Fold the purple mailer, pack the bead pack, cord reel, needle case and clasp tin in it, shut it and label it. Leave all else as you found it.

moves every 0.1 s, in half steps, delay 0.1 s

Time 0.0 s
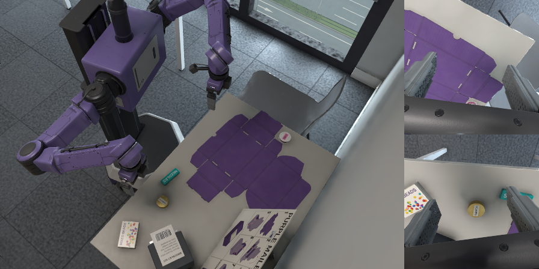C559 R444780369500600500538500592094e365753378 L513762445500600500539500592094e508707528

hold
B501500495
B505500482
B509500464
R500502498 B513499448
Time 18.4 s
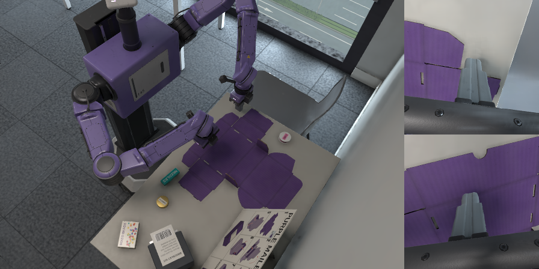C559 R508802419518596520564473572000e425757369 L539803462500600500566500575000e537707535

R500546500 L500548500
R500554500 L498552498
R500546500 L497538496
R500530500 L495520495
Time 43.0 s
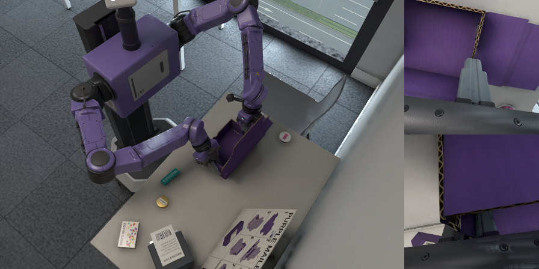C559 R517805389548578460565499576013e420749367 L544797431496600492566509575000e537709512

hold
hold
R502530498
hold
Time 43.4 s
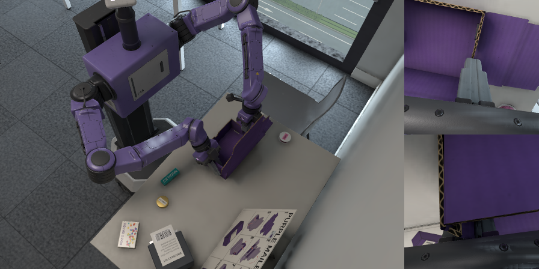C559 R517806389548578459565500576013e421749367 L544797431496600491566509575000e537709512

hold
hold
hold
hold
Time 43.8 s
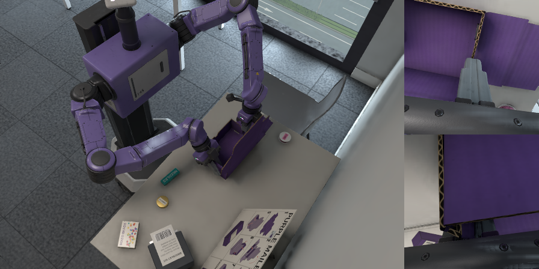C559 R517806389548578459565500576012e421749367 L544797431496600491566509575000e537709512

R504528497500500500506
hold
R504526497500500498506
hold
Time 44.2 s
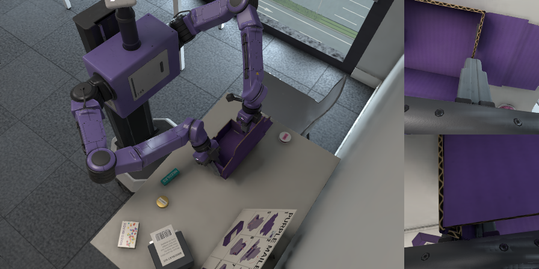C559 R517806389547579460565500576013e421749368 L543797431496600491566509575000e537709512

hold
hold
hold
R503520495496500499511
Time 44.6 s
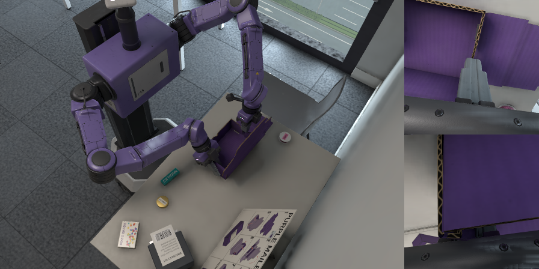C559 R517807389547579460565499576014e421749367 L543797431496600492566509575000e537709512

R503520493492500499500
R502516489484500501500
R502514487476498500500e515506505
R501514486474498503500e522508508
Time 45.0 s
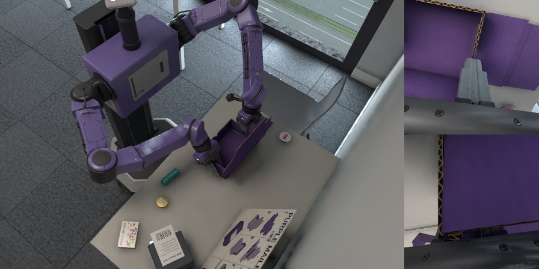C559 R517807388546579459565502576025e422749368 L543797431496600492566509575000e537709512

R502516487476498502500
R502518489482500501500
hold
hold
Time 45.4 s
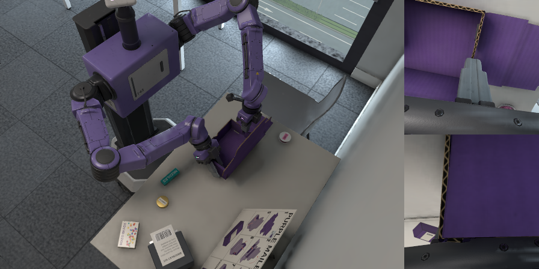C559 R517806387544575451564512576025e424748369 L543797432496600492566509575000e537708512

hold
hold
hold
hold
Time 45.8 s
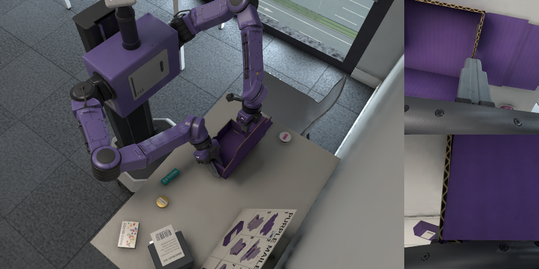C559 R517806387544574450564513575025e425748369 L543797432496600491566509575000e537708512

L502492500
L505476505
L528456532502498500500
L558448565506498499500e499490565
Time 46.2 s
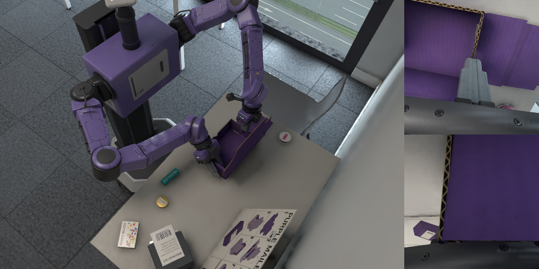C559 R517806387544575450564513575025e424748369 L543796432496600492566509575000e537708513

L589464600509496496500e507500586
L607496623511496496500e513514593
L605544621511496494500e521528582
L590584606509496496500e527540560
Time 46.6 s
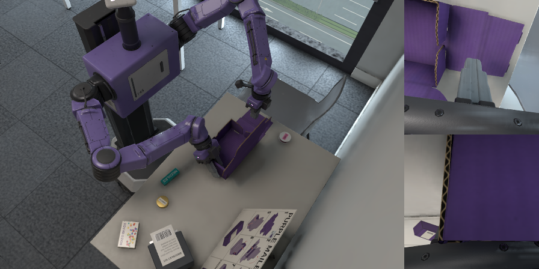C559 R517806387544574450564513575025e424748369 L555789445498600495565505576000e537707525

L564600574e528542534
L538594544e524536512
L520574521e518526499
L507556507e513518492
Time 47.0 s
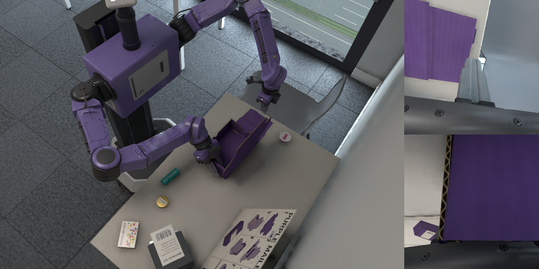C559 R517806387544574450564513575025e424749369 L566802460499600499563502577000e542713532

L504538499e508512490
L501528496e504510491
L498516490e503504491
L494510489e500502490
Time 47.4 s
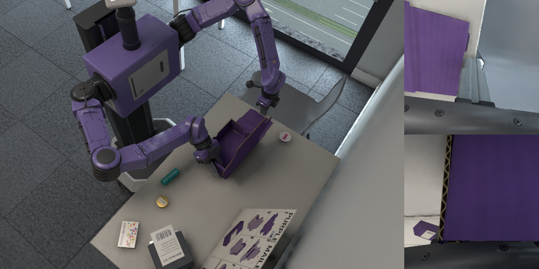C559 R517806387544574450564513575025e424748369 L567809461500600499563501577000e543716531

L494504487e500498490
L494502487e499498494
L494492489495500505500e502504510
L494478487488500510500
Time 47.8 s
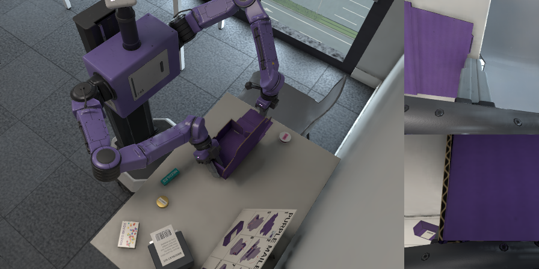C559 R517806387544574450564513575025e424749369 L566810460500600499563500577000e543716530

L491464483477500520500
L486456480468500526500
L481456471463500531500
L475456464461500533500
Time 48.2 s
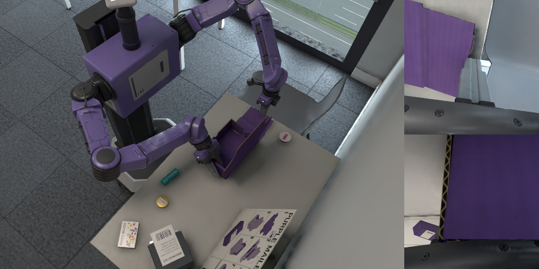C559 R517806387544574450564513576025e424749369 L565806459493599491563512577000e544718536

L467462453465500531500
L460474446472500525500
L462492448479498518500
L470508457484498513500
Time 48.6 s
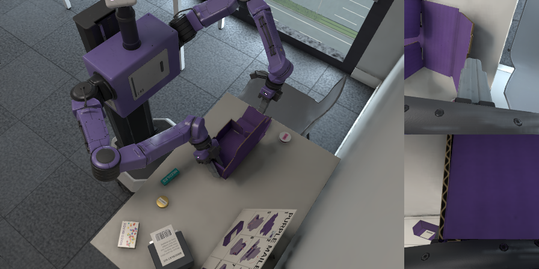C559 R517806387544574450564513576025e424749369 L561798454477593472560536572000e545722543

hold
L493502485495500505500
hold
hold
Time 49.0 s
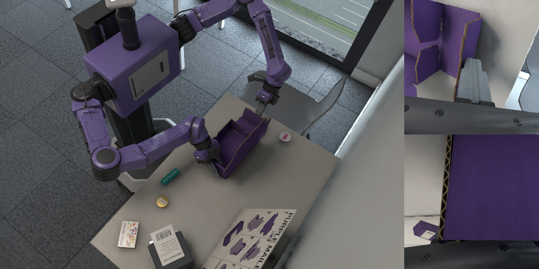C559 R517806387544574450564513576025e424749369 L557798449473590466557544569000e546724542

L501504496
hold
L507508503500500500538
L517516515e503518518
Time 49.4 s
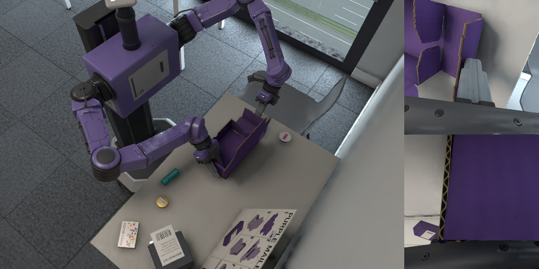C559 R517806387544574450564513576025e424748369 L557798448472590466557544569000e546724542

L512514510488500510500
L491500485466500528500
L470486459451500541500
L457478441445500546500
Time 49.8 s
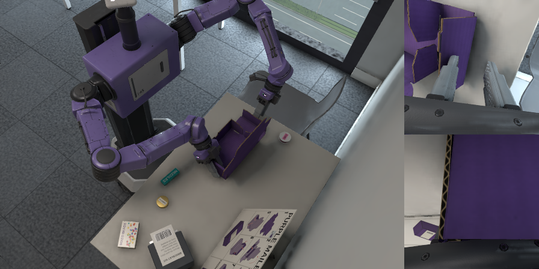C559 R517806387544575450564513576025e424748369 L558800450468586460555551566037e547728546

L454478437458500536500
L457480441477498520500
L459484442504498497500
L460490446528500477500
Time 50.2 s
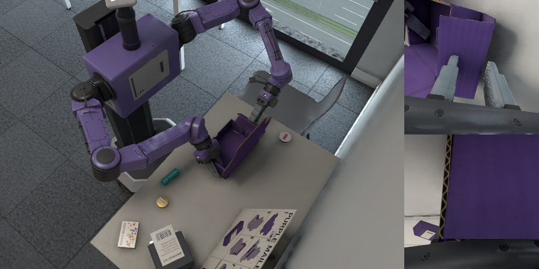C559 R517806387544574450564513576025e424748369 L551796441452565442542576550037e548736547

L461498450549500459500
L465504453564500448500e460372365
L473510460566498439500e439370350
L483518473560498438500
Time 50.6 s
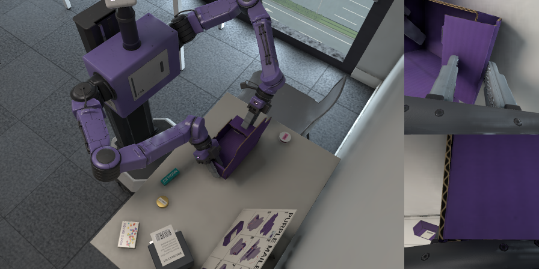C559 R517806387544574450564513576025e424748369 L544794433464583457553556564038e546722533

L495524483545494433500
L508532486528492428500
L516538485507492426500
L523544480483492430500e373426413
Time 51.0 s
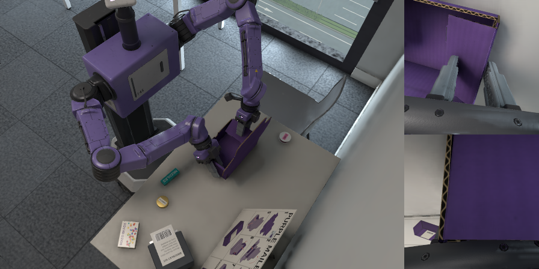C559 R517806387544574450564513575025e425748369 L541797429498598482564515576038e534705512

L525540479471496442500e368440420
L523534482470500459500e377460425
L521522482474502470500e379474426
L518516487480502477500e392488432
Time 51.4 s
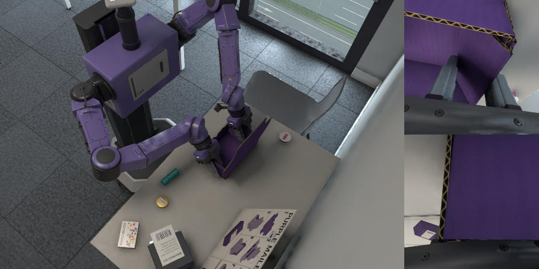C559 R517806387544574450564513575025e424749369 L545803427533591473563500578039e514694499

L518514489484500478500e435500453
L514510487487500484500e473506474
L510508490e498506490
Le504502497
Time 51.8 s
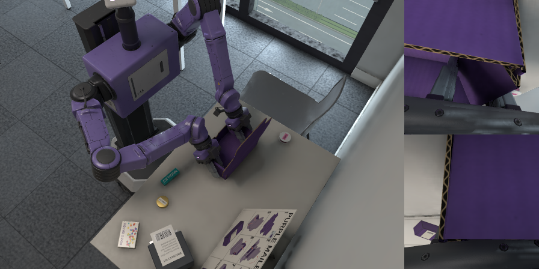C559 R517806387544575450564513575025e425748369 L547805425544583464564500577038e502693490

L505502495498500498500
hold
hold
hold
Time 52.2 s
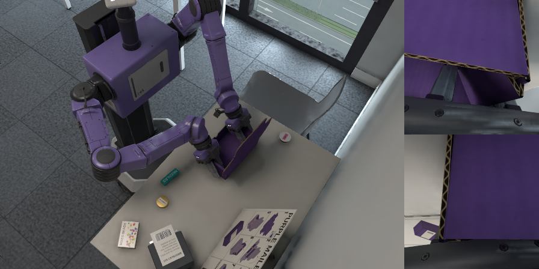C559 R517806387544574450564513575025e424748369 L548805424545581462564501577038e502693490

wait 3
L505504495
L507506495
hold
hold
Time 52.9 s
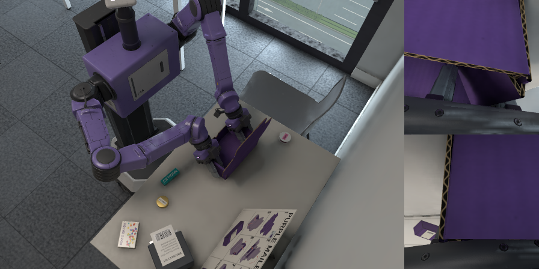C559 R517806387544574450564513575025e424748369 L548805424545581462564501577038e502693490

hold
L509504503500500500490
L514504510500500500490
L514504512500500500490
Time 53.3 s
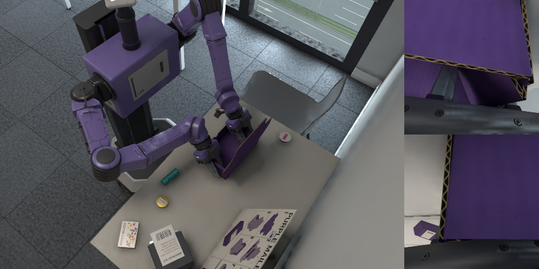C559 R517806387544574450564513575025e424748369 L548805424545581462564500577035e503694490

L514504512502498500490
L514504510502498500490
L511504506502498498490
L511510504499498496490
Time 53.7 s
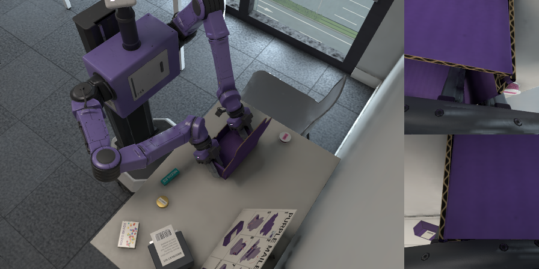C559 R517806387544575450564513575025e425748369 L549805426544581461564501577021e505693492

L510516500497498492490e527510503
L510520498497498492492e533516502
L509526496497500492492e534520498
L508530497499500496493
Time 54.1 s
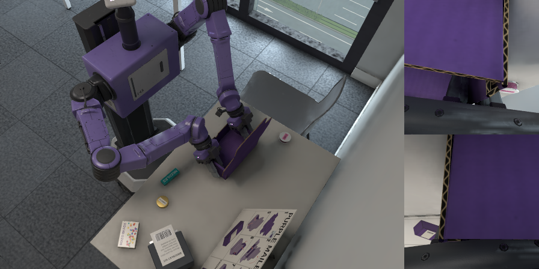C559 R517806387544574450564513575025e425748369 L550805426547579460564501577014e508694493

L508532497500500498493
hold
hold
hold
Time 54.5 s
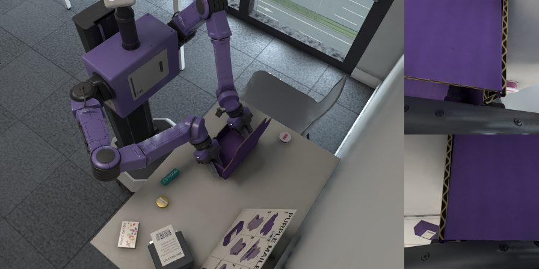C559 R517806387544574449565513575025e425749369 L550806426548578460564500577013e509695493

hold
hold
hold
hold
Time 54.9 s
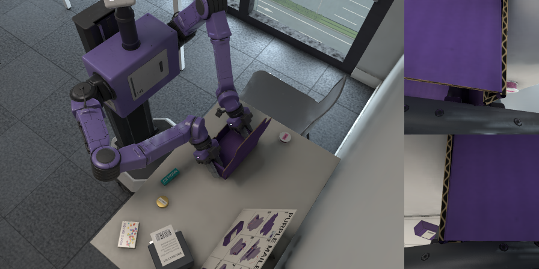C559 R517806387544574449565513575025e425749369 L550806426548578460564500577012e508695492

hold
L507528495498500498506
hold
hold
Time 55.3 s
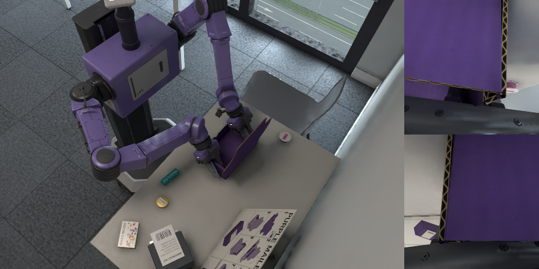C559 R517806387544574449565513575025e425749369 L550806426548578460564500577013e508695492

L507524495498500498506
hold
hold
L507522495
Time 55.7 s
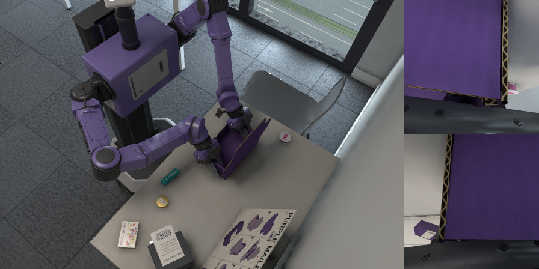C559 R517806387544574449565513575025e425749369 L550807426547578460564501577014e509695492

hold
hold
L507522495499500494511
L509522494501500492500
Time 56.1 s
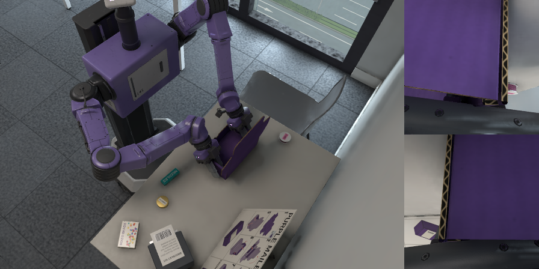C559 R517806387544574449565513575025e425749369 L550807426547578460564501577013e509695492

L511520496503500483500
L516518497506502477500
L516516499508502474500
L516518499508502476500
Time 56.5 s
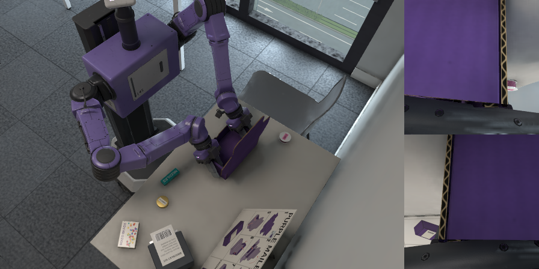C559 R517806387544574449565513575025e425749369 L551806427552577462564495577025e507695491

hold
hold
L509520496498500490500
hold
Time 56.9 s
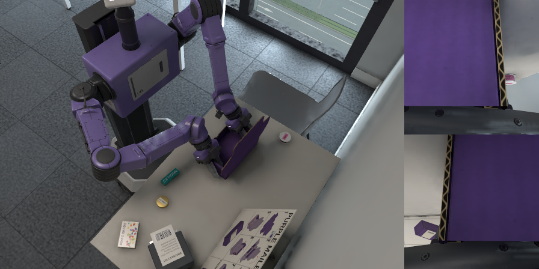C559 R517806387544574449565513575025e425749369 L552806427556575465564488576025e504695488

hold
hold
hold
R510496498513498494509 L503496495492498512509
R514472501529496493500 L497472494489498528500
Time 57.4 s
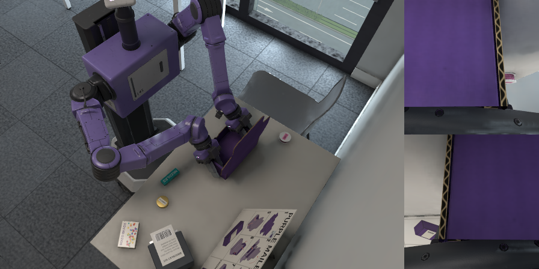C559 R517806387544574449565513575025e425749369 L552806427557574465564487576025e504695488

R513456502532498498500 L493456497493496532500e495468550
R501448506527498505500 L489446496499498527500e508472554
R490452512523500512500 L484448499506500521500e549484568
R490460512519500517500 L486456501512502520500e574500574
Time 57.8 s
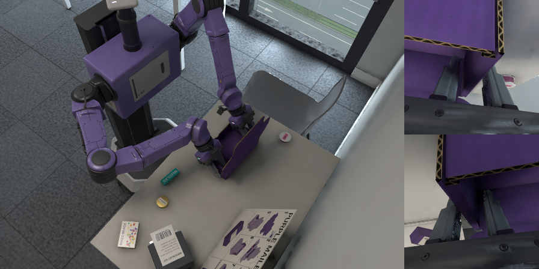C559 R518801387544581462564501577034e421746368 L551801427546581464563498578034e504692495

R492464510518500521500 L489464506516502522500e580510571
R492466510518500521500 L489466508518502523500
R490464510518500521500 L488466510518500523500
R485462509518498521500 L486464513516502523500
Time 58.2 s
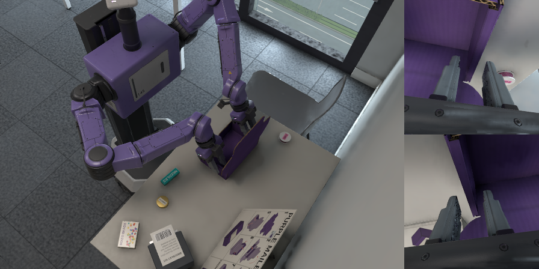C559 R516795389535589471564500577034e421742368 L549795427536588470563500577034e516692507

R468458490511480518500e477490494 L495458527507504537500
R445454463506456513500e433504479 L508454547492510556500
R417462434500432510500e388530467 L521456569479512575500
R396478417497416509500 L527466583471514587500
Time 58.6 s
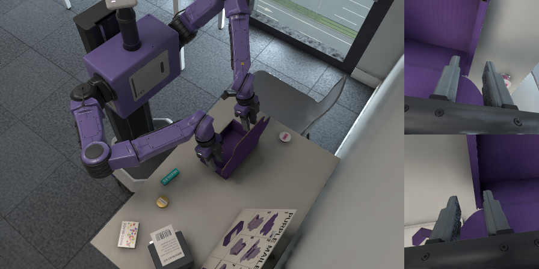C559 R512788388528594480557500582034e418739368 L548788431518595475564508576034e527697519

R384494407497406507500 L526478579472512580500
R378504400497402507500 L521486561477510565500
R374508399497400507500e372540503 L513492538485508541500
R372508397495400507500e384536511
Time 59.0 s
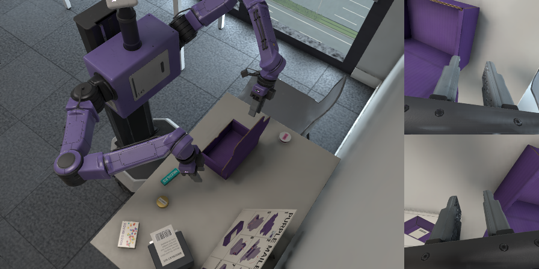C559 R495785374530595494512503599034e396746364 L552783443475589461557546568034e541716543

R370508397495400507500e403528515 L503500508
R370506397495400507500e422520516
R370506397497400509500
R370506399497400509500
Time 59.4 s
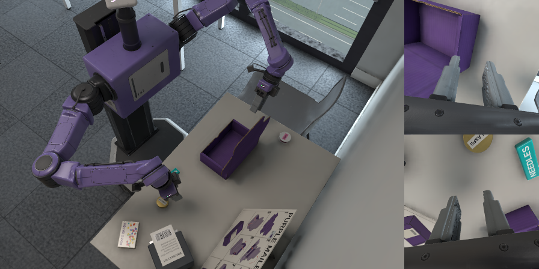C559 R475786357526596508458504591034e379751366 L553782446466584458554554565034e543719546

R368508398497400509500
R368508398497400509500
R368510396496400509500
R370514397495402507500
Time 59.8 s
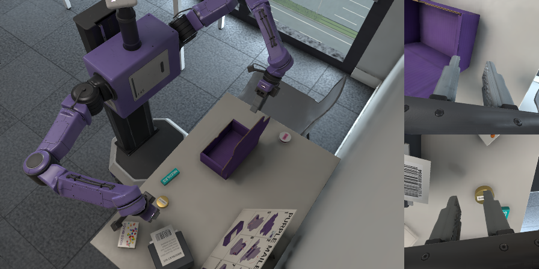C559 R454786341515597518416503555034e373751368 L553783446466584458554553565034e543719546

R396530417497422507500e496510499
R432544447499450504500e496516501
R467542473e498516500
R486528490498490502500 L500500500
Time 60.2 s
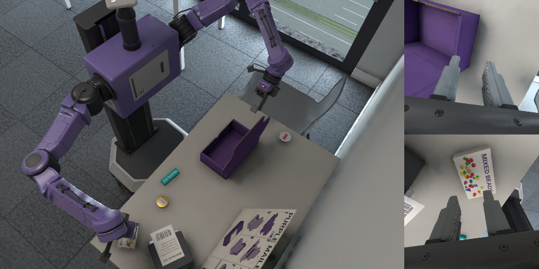C559 R437790327503598521401501512034e372752368 L553783446466585459554553565034e543720546

R495512497
hold
hold
hold
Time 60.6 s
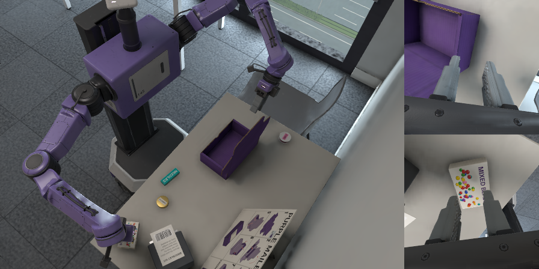C559 R436794326501598521400500508034e371753368 L553783446466585459554553565034e542720546

hold
L498500502
R498498502 L496498503
R496498503 L496498503
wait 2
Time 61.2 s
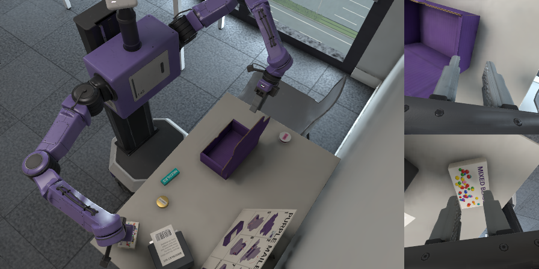C559 R435793326501598520400500508034e371753368 L552782446466585459554553565034e542720546

hold
hold
R501516506500500500540
R500532512500500500540
R501548516500500500535
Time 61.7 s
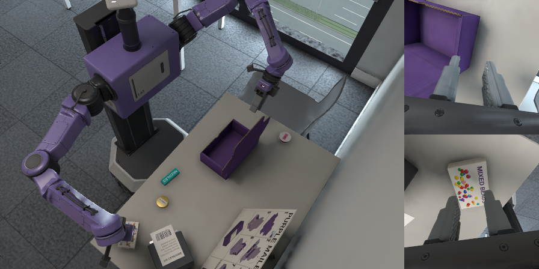C559 R435794326501598520400500508051e371753368 L552782446466585459554553565034e542720546

R501554514
R500556510
R501554506
R500546502
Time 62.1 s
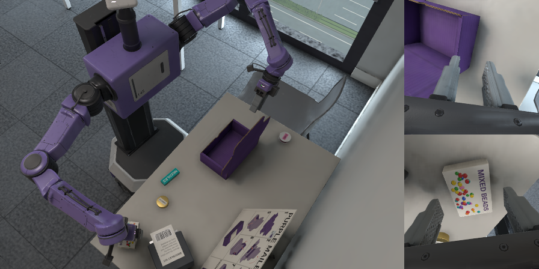C559 R435802329501598521400500508086e369755369 L552782446466585459554553565034e542720546

R500536500
hold
hold
hold
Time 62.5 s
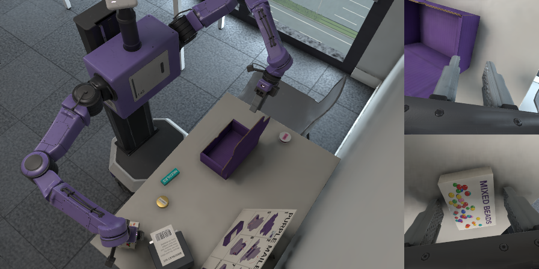C559 R436808329501598521400500508086e369756369 L552782446466585459554553565034e542720546

hold
R500500500500500500469
hold
hold
